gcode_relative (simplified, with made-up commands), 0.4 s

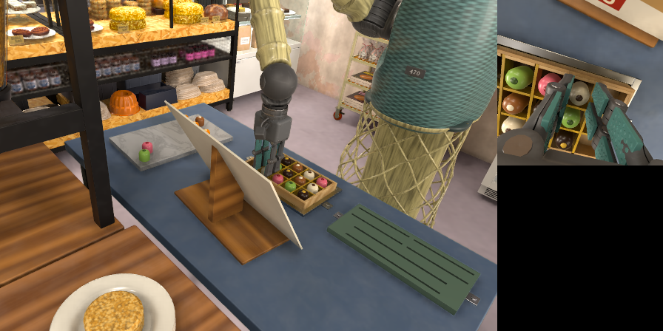R 728 -171 49, 0 0 -100, -12 -99 0, 28. Camera 1456 272 586, -69 -48 -54, -61 78 10

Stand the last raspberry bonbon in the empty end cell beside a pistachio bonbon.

G91 G1 X-0.4 Y-44.8 Z35.6 A-0.1 B-0.1 C6.5 S28.1
